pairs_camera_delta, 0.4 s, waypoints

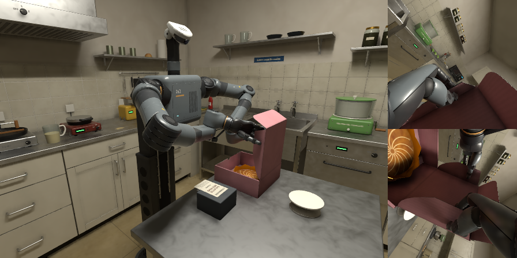R 268 53 820, 53 53 -67, 83 -15 54, 0, tips 17 39 123, 24 54 124, 6 51 124, -13 51 120. L 405 10 980, 61 4 -79, -78 16 -60, 0, tips 16 -39 123, 24 -52 125, 6 -54 124, -13 -53 122. Base. Camera 512, -1 -97 -26

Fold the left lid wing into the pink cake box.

R: position x=+1 y=-2 z=+2 rotation rx=+0.0 ry=-0.2 rz=-0.4 thumb thumb_x=+2 thumb_y=+17 thumb_z=-6 index index_x=+0 index_y=-4 index_z=-1 middle middle_x=+0 middle_y=-9 middle_z=-5 ring ring_x=+0 ring_y=-3 ring_z=-1 | L: position x=+19 y=-4 z=+14 rotation rx=-0.6 ry=+20.2 rz=+5.8 grip=+1 thumb thumb_x=+2 thumb_y=-18 thumb_z=-7 index index_x=-1 index_y=+10 index_z=-5 middle middle_x=+0 middle_y=+3 middle_z=-1 ring ring_x=+0 ring_y=+5 ring_z=-2 | base forward=+0 left=+0 turn_left=+0.0
